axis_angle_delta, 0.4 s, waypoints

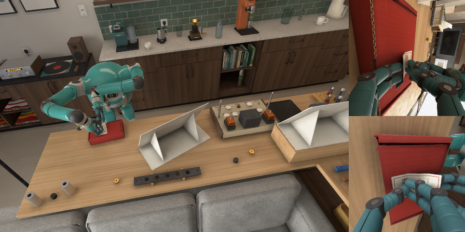R 552 -173 947, -28 30 -91, -94 12 33, 0, tips 0 -3 145, 12 4 146, -12 5 146. L 500 -155 963, 83 -17 -53, 52 -11 85, 15, tips 0 16 146, 12 -16 147, -12 -16 147. Base. Camera 1565 -83 1854, -67 29 -68, 45 89 -7

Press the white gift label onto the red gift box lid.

right position: 0.0 -0.1 -0.6; rotation: -0.95 -0.32 -0.05 0.1; thumb: 0.0 0.4 -0.2; index: 0.0 -0.6 -0.2; middle: 0.0 -0.3 -0.1
left position: -1.2 0.2 0.0; rotation: -0.08 0.87 -0.48 0.1; gripper: 1.4; thumb: 0.0 0.0 0.0; index: 0.0 0.1 0.0; middle: 0.0 0.2 -0.1
base: 0.0 0.0 0.0
